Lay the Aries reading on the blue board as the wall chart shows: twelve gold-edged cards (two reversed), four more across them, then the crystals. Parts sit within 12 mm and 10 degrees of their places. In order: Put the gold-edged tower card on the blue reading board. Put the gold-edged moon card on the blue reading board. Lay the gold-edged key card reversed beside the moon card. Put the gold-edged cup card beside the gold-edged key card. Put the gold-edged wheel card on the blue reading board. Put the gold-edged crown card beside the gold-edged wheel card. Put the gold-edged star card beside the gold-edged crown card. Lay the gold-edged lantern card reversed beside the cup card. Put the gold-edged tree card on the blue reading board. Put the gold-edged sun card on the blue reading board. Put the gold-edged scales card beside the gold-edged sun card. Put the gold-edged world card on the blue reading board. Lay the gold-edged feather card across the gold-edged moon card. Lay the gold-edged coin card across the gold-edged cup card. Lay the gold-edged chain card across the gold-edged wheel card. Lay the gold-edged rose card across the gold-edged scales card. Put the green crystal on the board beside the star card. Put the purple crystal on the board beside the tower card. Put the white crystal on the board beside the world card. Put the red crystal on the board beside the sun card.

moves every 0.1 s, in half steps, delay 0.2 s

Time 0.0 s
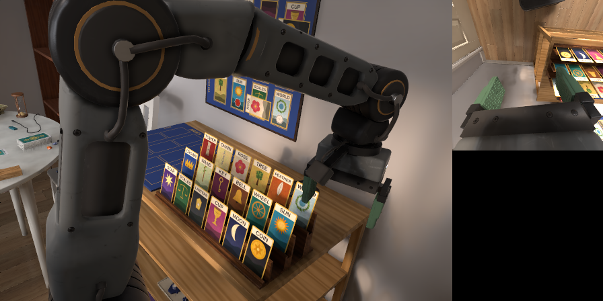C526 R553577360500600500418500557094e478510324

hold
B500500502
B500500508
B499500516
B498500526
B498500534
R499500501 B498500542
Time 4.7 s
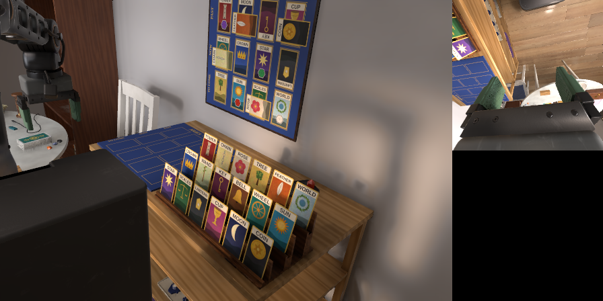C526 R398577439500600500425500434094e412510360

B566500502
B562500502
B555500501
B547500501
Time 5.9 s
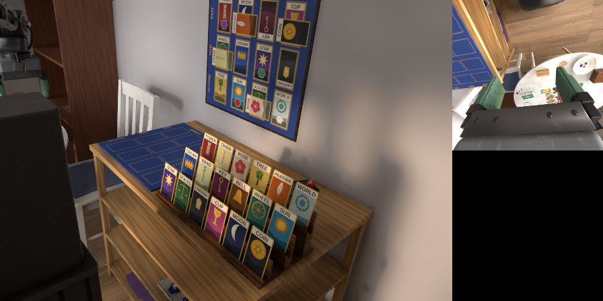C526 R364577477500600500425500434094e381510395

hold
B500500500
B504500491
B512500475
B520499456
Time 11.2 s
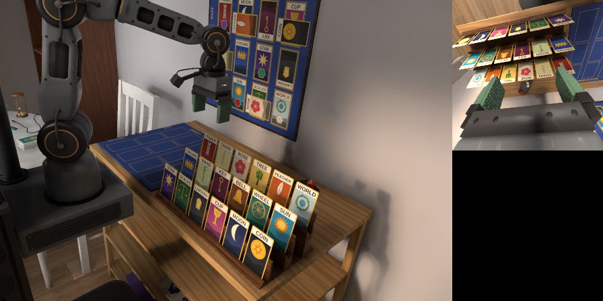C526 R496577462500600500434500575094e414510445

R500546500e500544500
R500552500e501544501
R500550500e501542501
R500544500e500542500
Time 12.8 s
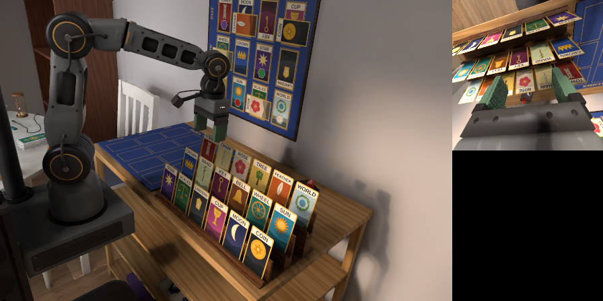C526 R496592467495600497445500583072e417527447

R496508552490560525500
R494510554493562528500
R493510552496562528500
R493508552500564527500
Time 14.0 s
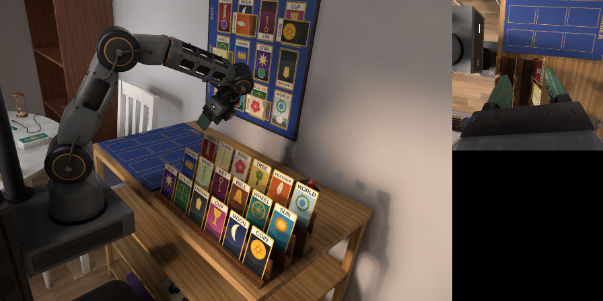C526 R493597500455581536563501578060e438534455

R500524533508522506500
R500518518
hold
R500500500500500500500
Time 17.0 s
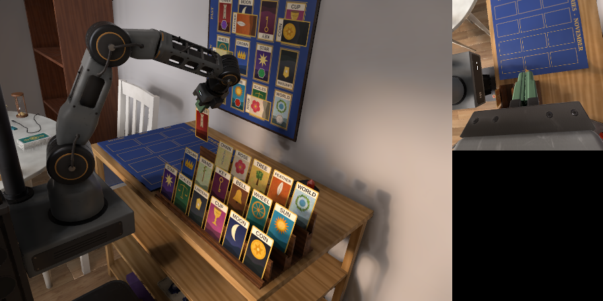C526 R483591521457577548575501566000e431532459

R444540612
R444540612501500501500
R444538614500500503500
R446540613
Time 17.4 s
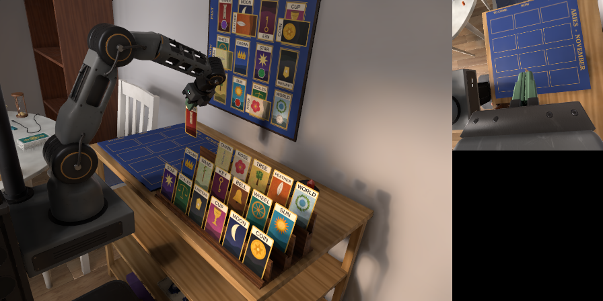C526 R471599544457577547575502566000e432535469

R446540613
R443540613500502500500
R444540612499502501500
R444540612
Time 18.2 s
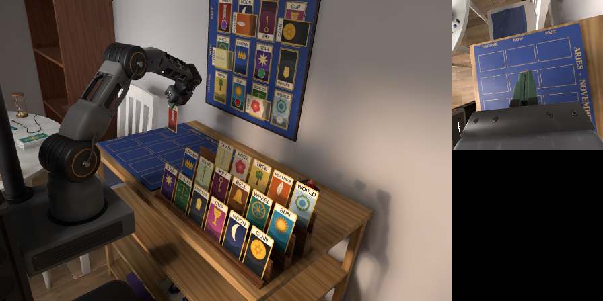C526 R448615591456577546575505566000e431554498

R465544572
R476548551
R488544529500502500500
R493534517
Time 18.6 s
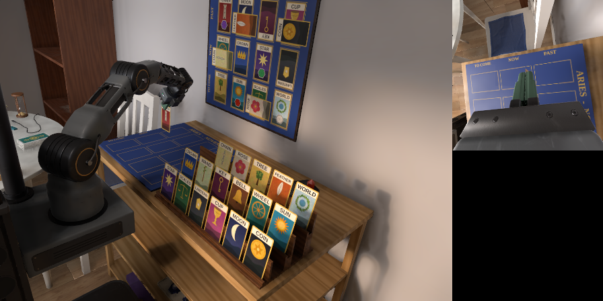C526 R439624608455577546575505566000e430569509

R498518507
hold
hold
hold
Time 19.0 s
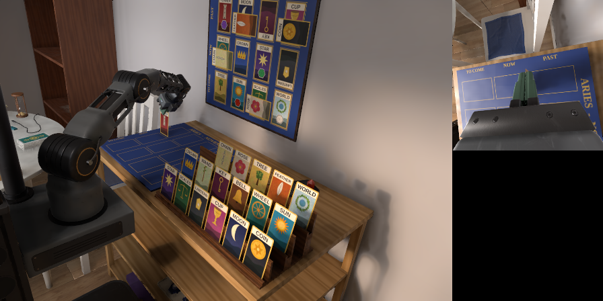C526 R438630611455577546576505565000e430573511

R503500503498500504540
R507502505495500507540
R508502506494500508540
R508500506494500505540
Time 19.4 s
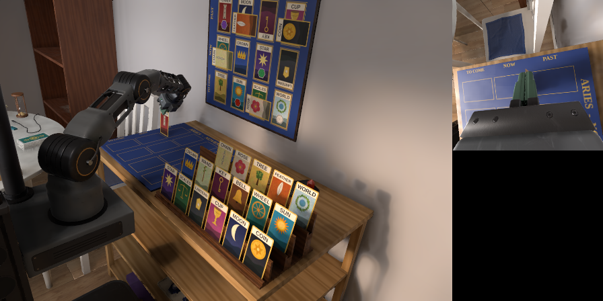C526 R438630612454576545576508565000e430575512

R508500506501500499540
R509504508509500489540
R512506511514500485540
R515508514514500485540
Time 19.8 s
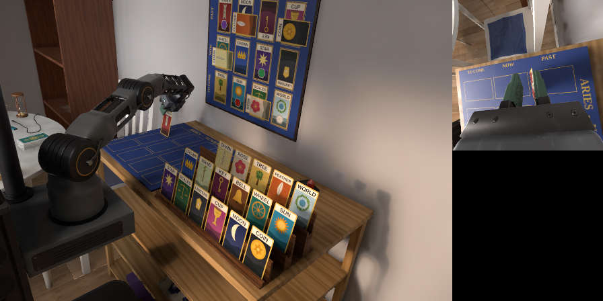C526 R440630613454577545576507565031e431578513

R519516515514500485540
R520520517514500485540
R517526517512500484536
R516530515512500484500
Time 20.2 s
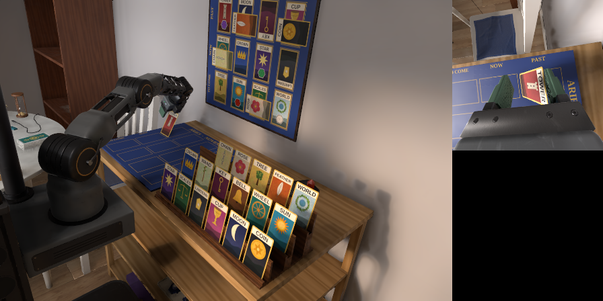C526 R444633616462576553575492565067e431578513

R512518511
R509504508
R507496505
hold
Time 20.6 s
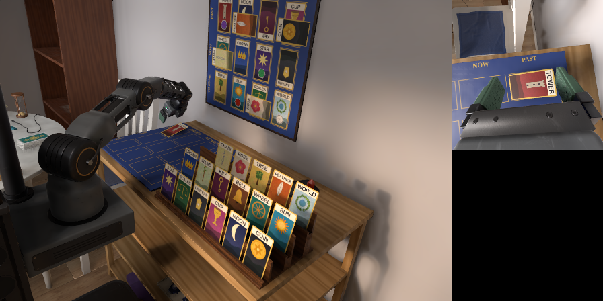C526 R446637619468576557574483565094e431580513

R500500500501500499500
hold
hold
R505492488500500500466
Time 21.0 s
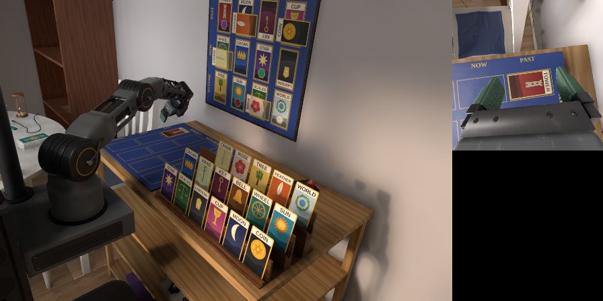C526 R446637619468576557574482565094e431580513

R512482471
R520472447500500503500
R525470426
R534468400499500501500
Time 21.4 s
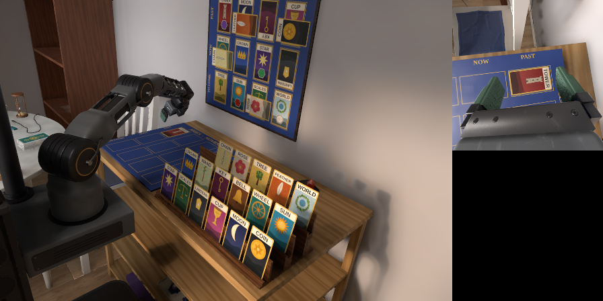C526 R449634613468575557574483565092e432572510

R541466380499500501500
R545466371497500503500
R547468369
R546470368497500503500
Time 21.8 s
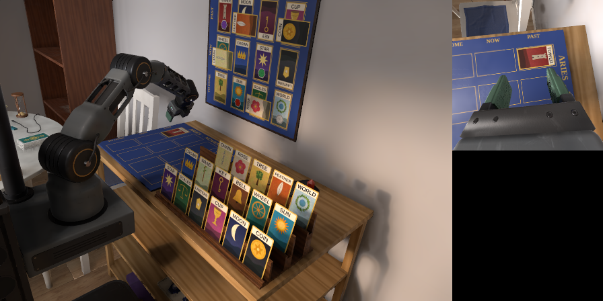C526 R457627590467575557575484564060e434553495

R546468368497500503500
R546468368496498504500
R545468371494498503500
R547470369
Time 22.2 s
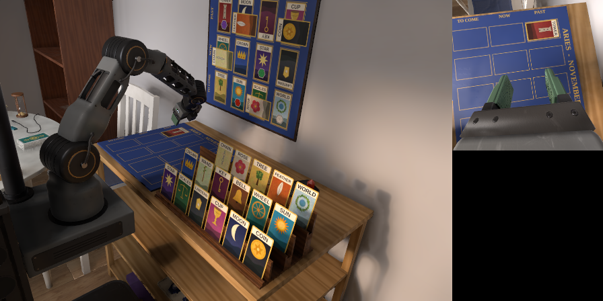C526 R466620563466575556575486564060e434541479

R546468368496500504500
R546468368
R546468368496498504500
R547470367
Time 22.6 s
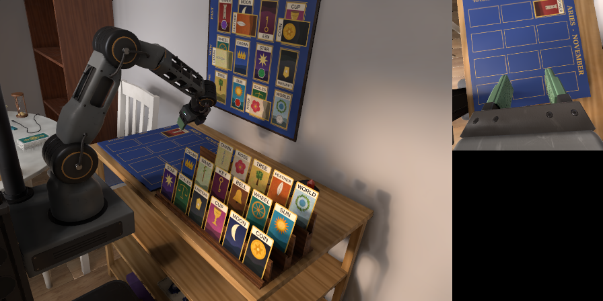C526 R475614536464576554576489565060e433534465

R548470368496500504500
R547468369496500504500
R547470369496500504500
R547478367496498504500
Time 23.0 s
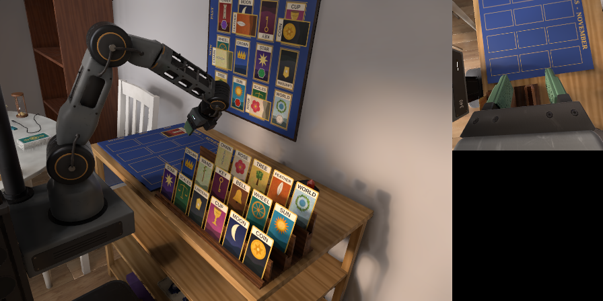C526 R484607509462576553576492565060e432531455

R547488367
R549502365494500503500
R549510365494500503500
R549518365
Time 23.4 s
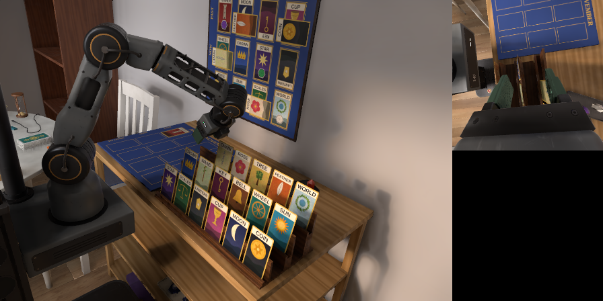C526 R494604482461576551576495565060e436532447

R547522367497500503500
R547522367497500503500
R549522365496498504500
R546524368
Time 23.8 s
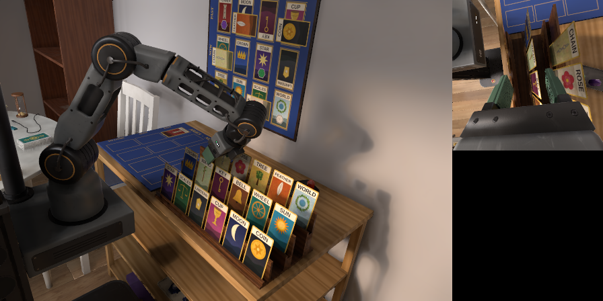C526 R503608455459576550576497565060e445537439

R544528378497500503500
R537532394
R532536413
R522536437
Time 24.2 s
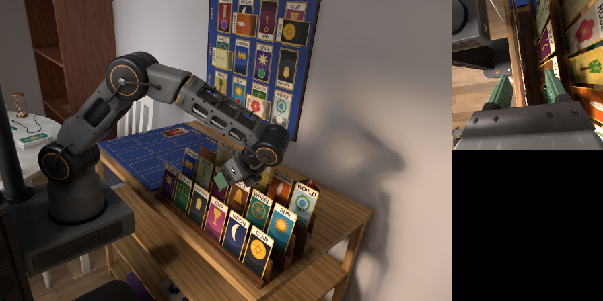C526 R512613430458576549576500565060e456547429

R515532460
R508520479
R503508492
hold
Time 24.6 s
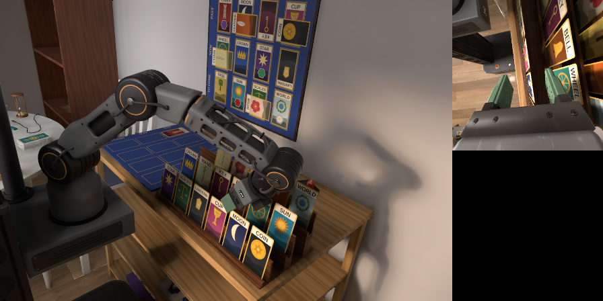C526 R515620421458576549576500566060e461553424

hold
R500520500499500501460
R500540500499500501460
R499548499500500500460
R496540496
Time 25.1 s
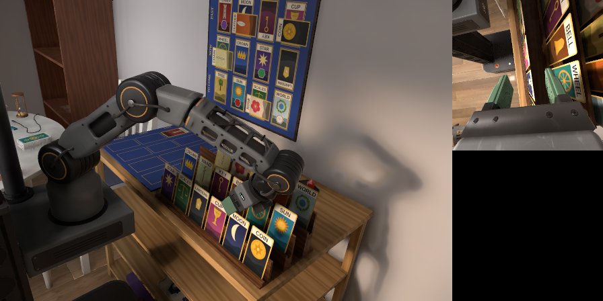C526 R515622420457576548575501566060e462554423

R491526492499500499460
R489514491500500500460
R492504494500500500463
R496500496
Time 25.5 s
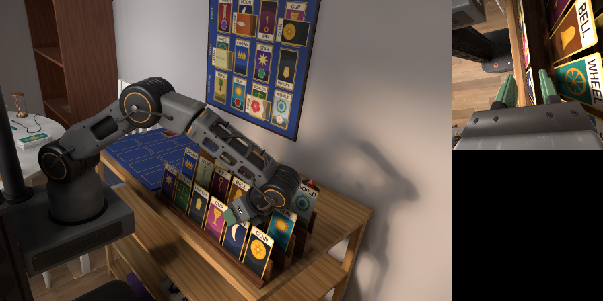C526 R514630419457577548575501566032e462556422

hold
hold
hold
hold
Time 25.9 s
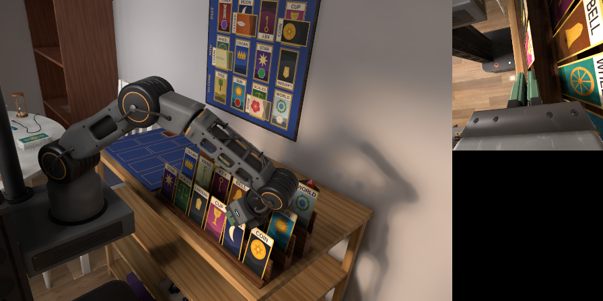C526 R513630418457577548575501566000e462555422

hold
hold
R500478500
R500454500
R499424501
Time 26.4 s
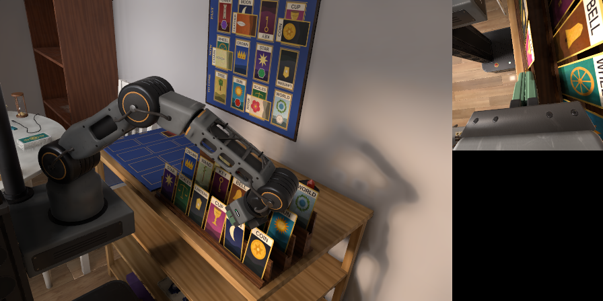C526 R513628419457576548575501566000e462555422

R497408503499500499500
R494396503499500496500
R488398508
R478416520
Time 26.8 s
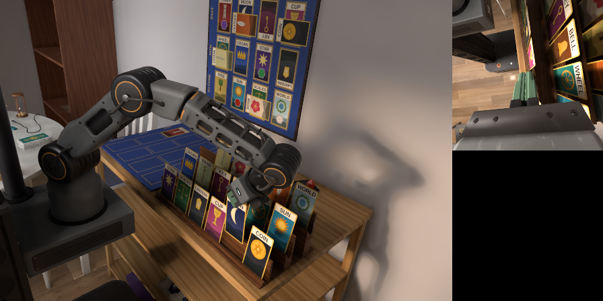C526 R512611419459578548575500566000e457549424

R464438535
R445464555500500503500
R430482571500500506500
R419492589
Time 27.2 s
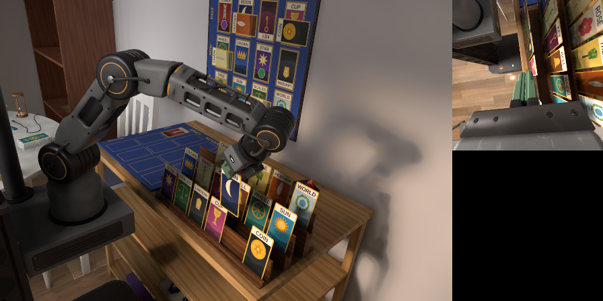C526 R505597426459578548576500565000e447540429

R415498600498500504500
R418500609498500504500
R423500612
R428500615500500503500
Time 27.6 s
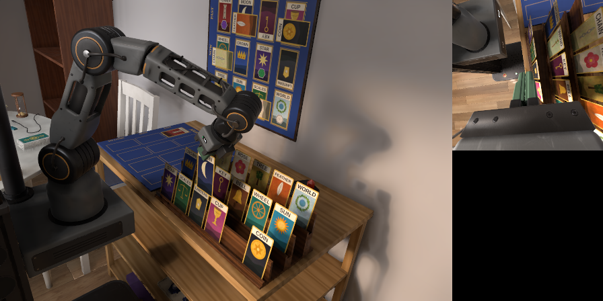C526 R488596446456577547576503565000e431530438

R431500618498500504500
R438502623
R445502624497500503500
R450504628
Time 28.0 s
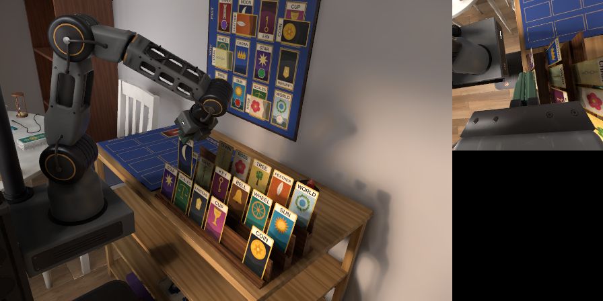C526 R474596470455577546575505566000e417527444

R455508629498500504500
R460516630
R466526630500502503500
R472534630500502503500
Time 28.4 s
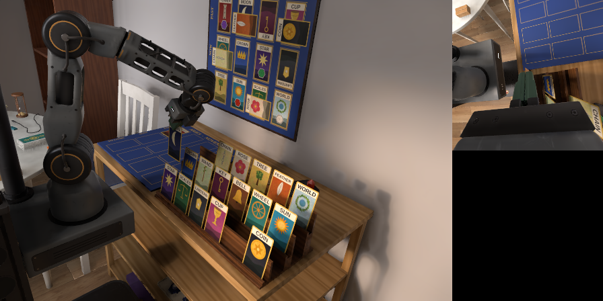C526 R464598496453577544575508566000e414526447

R476536632500502503500
R481538632500500503500
R483538634499500501500
R488538634499502501500
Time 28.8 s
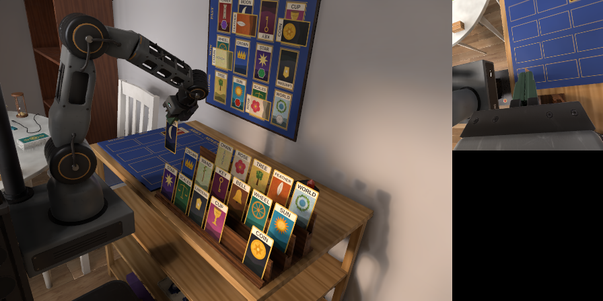C526 R459605523452576543575510565000e421529456

R491536634500502503500
R494536634
R497536634500500503500
R501536636
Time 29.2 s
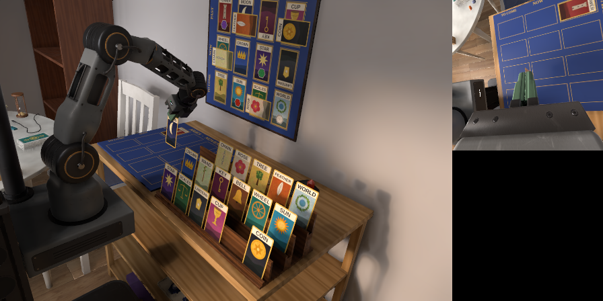C526 R456612550451576542575513565000e430536473

R502536635
R503536626500502500500
R505536614
R505542590
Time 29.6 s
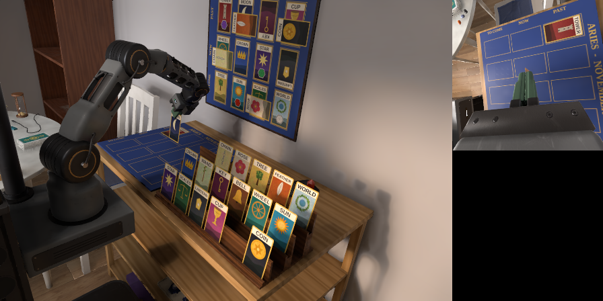C526 R457619577450576541575514565000e436550491

R506548567
R505544541
R503536524
R501520510
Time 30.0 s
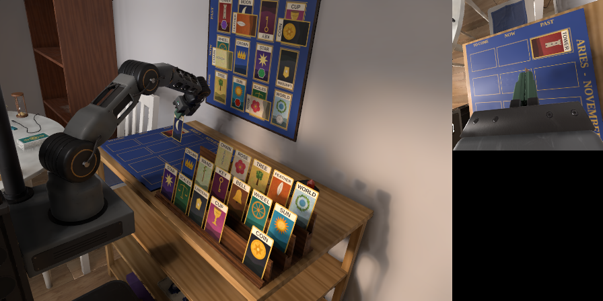C526 R457628591450576541575514565000e439564502

R501508504500500500500
hold
hold
hold
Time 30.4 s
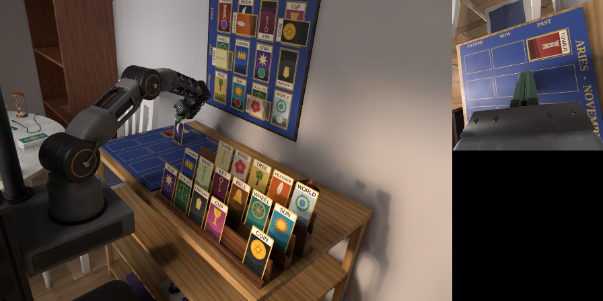C526 R457630593450576541575514565000e440567503

hold
R503502503497500503540
R507502505494500505540
R508502506494500508540
R507502507495500507540
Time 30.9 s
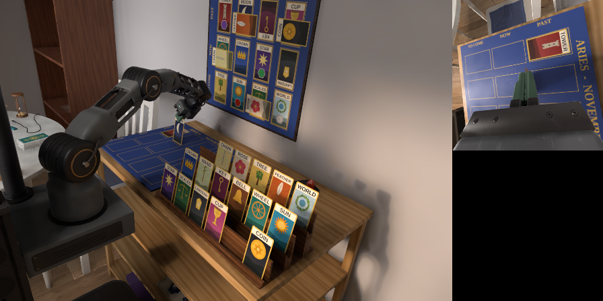C526 R458630593449576540575517564000e441569504

R508500509500500500540
R511502509506500492540
R514504509509500489540
R516508512509500489540
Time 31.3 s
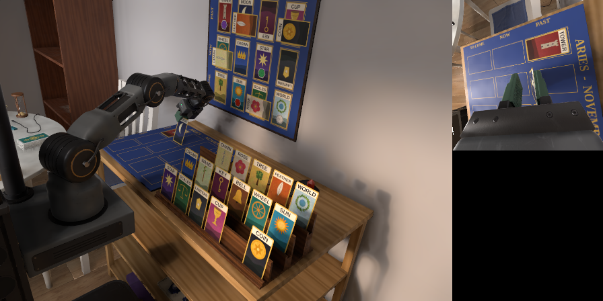C526 R460631595448576540574517564033e442573505

R517514517509500489540
R517520517509500489540
R516526515511500488534
R513526512510502491500
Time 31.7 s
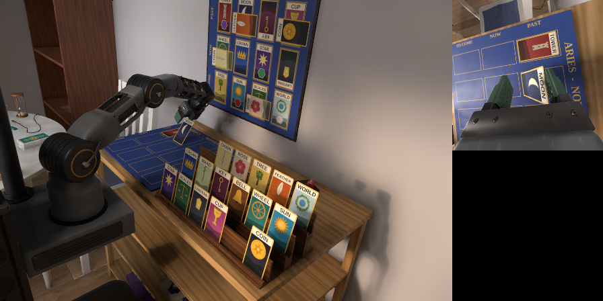C526 R463634598454577544575507565069e442575506

R511516509506502495500
R509504508503500497500
R507498505
hold
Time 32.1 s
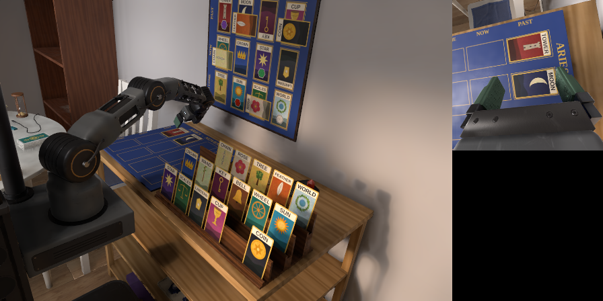C526 R466637600458577548576500565094e443577506

hold
R504488483499500499466
R509478465
R519468440496500496500
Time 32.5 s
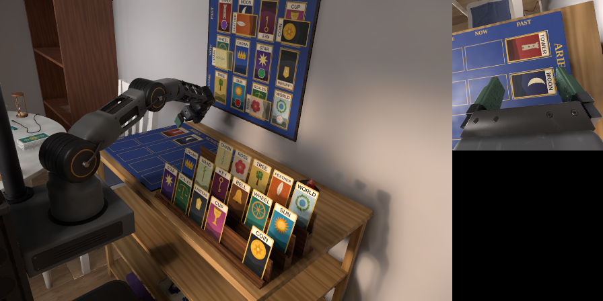C526 R466637599458577548576500565094e443576506

R524468419493500495500
R530464398491500492500
R533464384488500492500
R535464377485500489500
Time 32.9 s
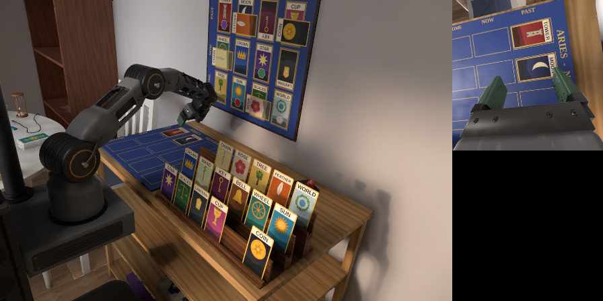C526 R471630584461580546576500565075e443561497

R537464376485498489500
R535464374484498488500
R537466373482500486500
R535466374482500486500
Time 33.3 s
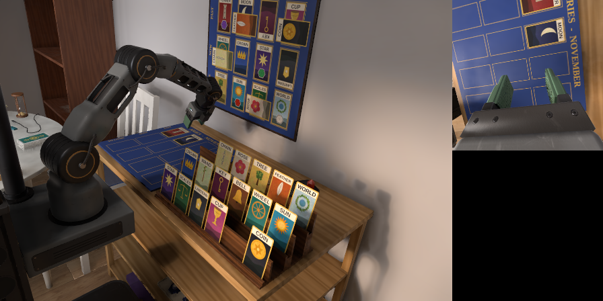C526 R478622558468587537576500565060e440546482

R538464375482500486500
R538464375481500485500
R537464373481498485500
R537464373481498485500
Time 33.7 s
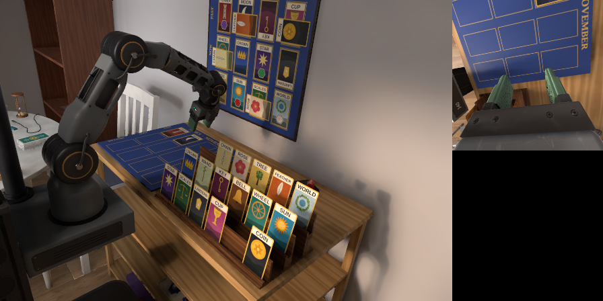C526 R486615532477593527576500565060e436537469

R540466373481500485500
R540468373482500486500
R538472372482500486500
R538482372482500486500
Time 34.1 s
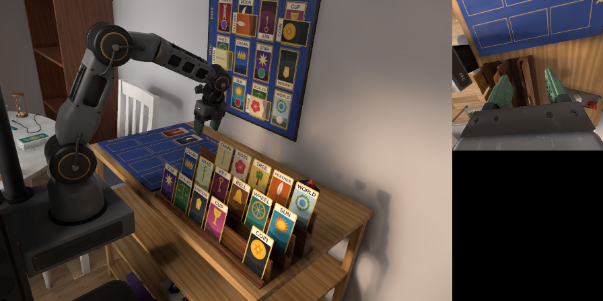C526 R493608506487598516576500565060e430531458

R538494372484500488500
R538506375485500489500
R536514384486500491500
R529522404491500492500
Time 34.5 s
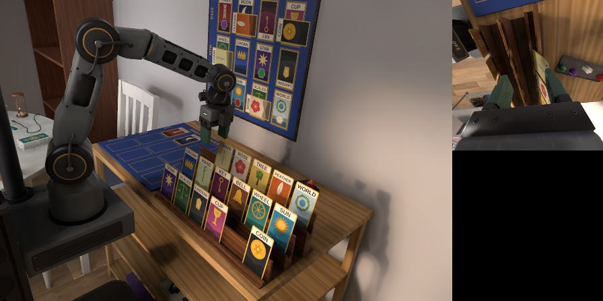C526 R501606480495600506576500565060e427529451

R523530423492500494500
R517532444
R512528462
R507518481499500499500
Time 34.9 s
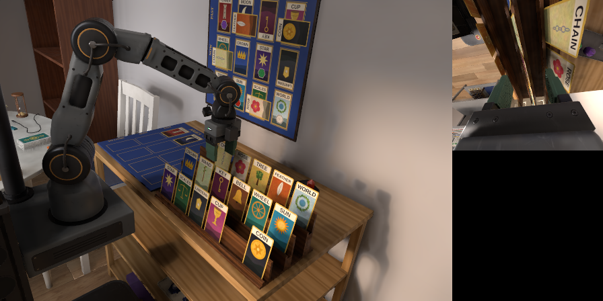C526 R505611465499600501576500565060e428529449

hold
hold
hold
R500526500500500500460
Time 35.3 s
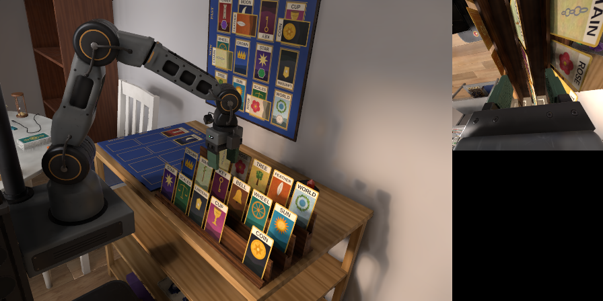C526 R506614461500600500576500565060e429530448

R500550500500500500460
R499558499500500500460
R496550496
R493532493500500500460
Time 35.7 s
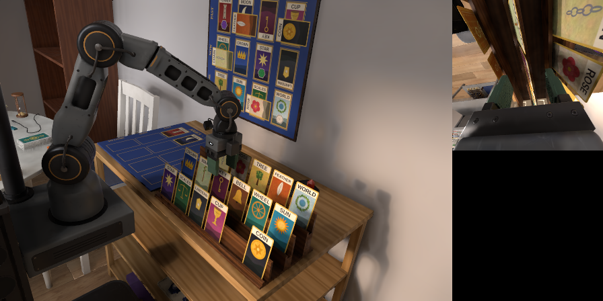C526 R506622461500600500576500565053e432531449

R491518492500500500460
R492506494500500500465
R495502494
hold
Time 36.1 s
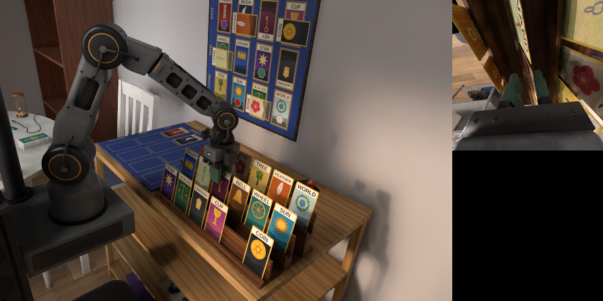C526 R505626460500600500576500566021e434531449

hold
hold
hold
hold
